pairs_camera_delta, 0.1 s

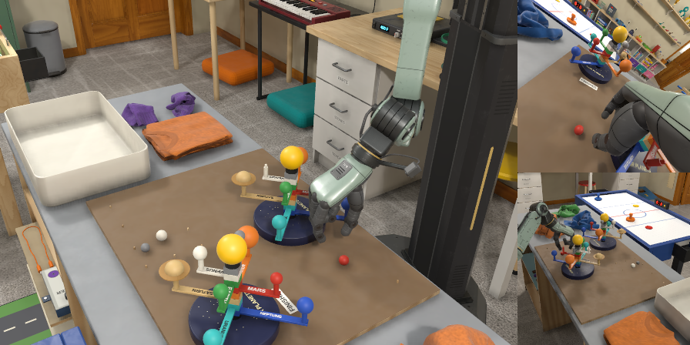R 158 125 1130, 0 85 53, -93 20 -32, 21, tips 20 28 148, 20 85 150, 8 52 89, -13 48 79. Base. Camera 1543, 0 -85 -53

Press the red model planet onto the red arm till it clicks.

position x=+12 y=+10 z=+11 rotation rx=-0.2 ry=+0.1 rz=-0.4 grip=-1 thumb thumb_x=+0 thumb_y=+0 thumb_z=+0 index index_x=+0 index_y=+0 index_z=+0 middle middle_x=+0 middle_y=+0 middle_z=+0 ring ring_x=+0 ring_y=+0 ring_z=+0 | base forward=+0 left=+0 turn_left=+0.0
